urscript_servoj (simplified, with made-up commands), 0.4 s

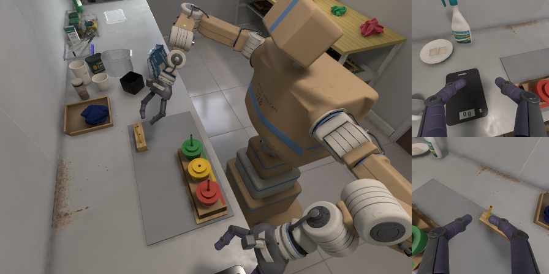R joints 115 34 -96 107 -56 -13 -137, 539 -116 1014, 63 38 -68, 52 -86 0, 30, tips 0 -24 146, 0 23 147. L joints 143 78 -106 112 -75 4 -154, 464 431 1067, 70 -15 -70, -20 -98 0, 55, tips 0 36 146, 0 -35 146. Torso joints 410. Base. Camera 531 510 1614, -21 -60 -77, -94 33 0
right: servoj([2.0066, 0.5895, -1.6708, 1.8624, -0.9842, -0.2294, -2.3940])
right: rq_move(194)
right: set_thumb([0.000, -0.024, 0.146])
right: set_index([0.000, 0.023, 0.147])
left: servoj([2.4887, 1.3572, -1.8439, 1.9628, -1.3050, 0.0664, -2.6877])
left: rq_move(144)
left: set_thumb([0.000, 0.036, 0.146])
left: set_index([0.000, -0.035, 0.146])
set_torso([0.410])
set_base([0.000, 0.000, 0.0000])

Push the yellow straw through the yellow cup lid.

right: servoj([1.9383, 0.5997, -1.6986, 1.7704, -0.9067, -0.2531, -2.5016])
right: rq_move(193)
right: set_index([0.000, 0.024, 0.147])
left: servoj([2.4895, 1.3586, -1.8436, 1.9634, -1.3061, 0.0668, -2.6881])
left: set_index([0.000, -0.034, 0.145])
set_base([0.000, 0.000, 0.0001])
